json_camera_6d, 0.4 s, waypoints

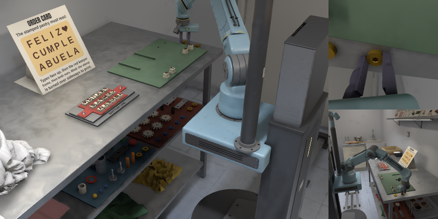R 91 -346 2133, 1 84 54, -99 -7 13, 25. Base. Camera 1739, -1 -84 -55
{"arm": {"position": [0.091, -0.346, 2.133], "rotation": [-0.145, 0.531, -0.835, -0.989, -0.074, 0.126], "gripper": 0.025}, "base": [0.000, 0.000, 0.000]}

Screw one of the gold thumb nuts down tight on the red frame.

{"arm": {"position": [0.089, -0.375, 2.111], "rotation": [-0.120, 0.532, -0.838, -0.993, -0.060, 0.103], "gripper": 0.016}, "base": [0.000, 0.000, 0.000]}
